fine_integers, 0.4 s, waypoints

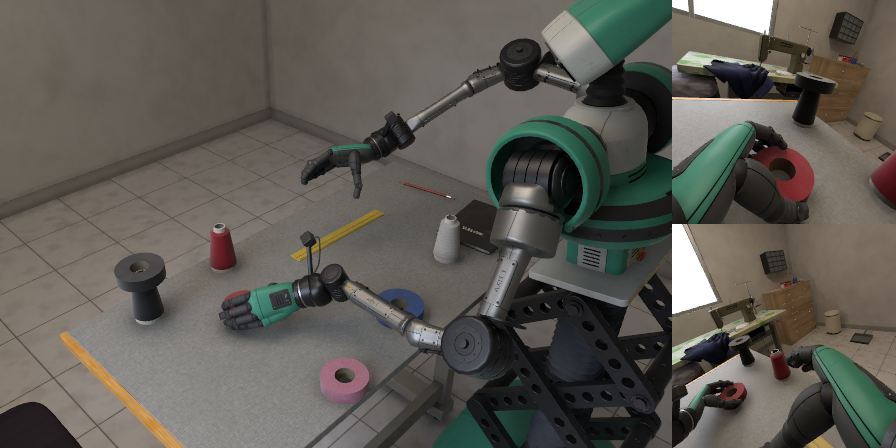R 543 204 934, -25 78 -57, 89 42 18, 96, tips 15 -17 120, 21 110 121, 4 111 123, -12 112 119, -28 110 99. L 520 493 775, 79 1 -61, -12 -98 -17, 78, tips 16 -2 125, 21 -89 126, 3 -100 125, -13 -97 122, -27 -90 109. Camera -307 1108 1615, 57 -62 -53, -73 -68 1
54346,20377,93360,-11385,-20014,-8154,9600,1512,-1733,11988,2144,11043,12136,418,11120,12258,-1246,11198,11877,-2784,10957,9869,52031,49293,77549,-27199,2748,-13405,7792,1620,-159,12478,2131,-8936,12599,345,-9965,12487,-1262,-9707,12169,-2728,-9008,10889

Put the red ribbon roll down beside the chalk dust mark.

54351,20374,93356,-11387,-20013,-8154,9600,1438,-1793,11973,2138,10976,12178,422,11168,12234,-1237,11140,11861,-2781,10967,9871,52010,49023,80051,-27160,3012,-13495,6339,1320,-2152,12377,2100,-8362,12610,435,-8799,12496,-1192,-9229,12236,-2791,-9173,10827
